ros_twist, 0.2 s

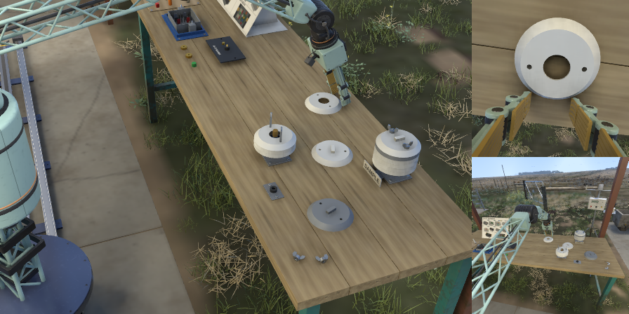R 933 -768 31, 28 -22 -94, 62 78 0, 68. Base. Camera -789 -1374 1201, 66 40 -63, 52 -85 1

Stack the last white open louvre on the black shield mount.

twist: {linear: {x: -0.108, y: 0.086, z: -0.004}, angular: {x: 0.08, y: 0.10, z: 0.00}}
gripper: {position: 0.060}
cmd_vel: {linear: {x: 0.000, y: 0.000}, angular: {z: 0.00}}
